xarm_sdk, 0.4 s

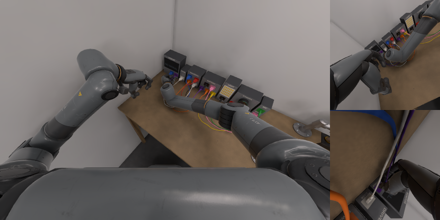R 739 -58 857, 76 -63 -19, 57 77 -28, 0, tips 19 40 123, 24 57 122, 6 50 120, -12 33 68. L 456 104 1032, 2 -4 -100, -79 61 -5, 19, tips 17 -22 107, 26 -71 109, 6 -44 75, -13 -40 67. Base. Head 0 58. Camera 119 0 1414, 53 0 -85, 0 -100 0
right.set_servo_cartesian([738.8, -58.4, 856.5, -123.6, 70.1, -161.6])
right.set_gripper_position(0)
right.move_thumb(19.4, 39.5, 123.3)
right.move_index(24.5, 57.0, 121.9)
right.move_middle(5.6, 50.3, 120.0)
right.move_ring(-12.4, 32.8, 67.7)
left.set_servo_cartesian([455.7, 104.0, 1031.7, -177.3, -1.1, -127.6])
left.set_gripper_position(171)
left.move_thumb(16.9, -21.6, 107.1)
left.move_index(26.1, -70.7, 108.9)
left.move_middle(5.6, -44.1, 74.7)
left.move_ring(-13.1, -40.0, 66.5)
base.move(0.0, 0.0, 0.0)
head.move(-0.1, 58.1)

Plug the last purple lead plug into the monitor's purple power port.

right.set_servo_cartesian([744.7, -62.3, 858.6, -117.1, 71.4, -155.5])
right.move_thumb(20.8, 54.6, 117.6)
right.move_index(23.4, 41.9, 114.7)
right.move_middle(5.6, 55.0, 122.7)
right.move_ring(-12.7, 33.1, 67.1)
left.set_servo_cartesian([455.8, 104.0, 1031.7, -177.3, -1.1, -127.7])
left.move_thumb(16.1, -21.2, 106.9)
left.move_index(25.8, -70.8, 108.8)
left.move_middle(5.6, -44.4, 73.8)
left.move_ring(-13.2, -40.0, 66.7)
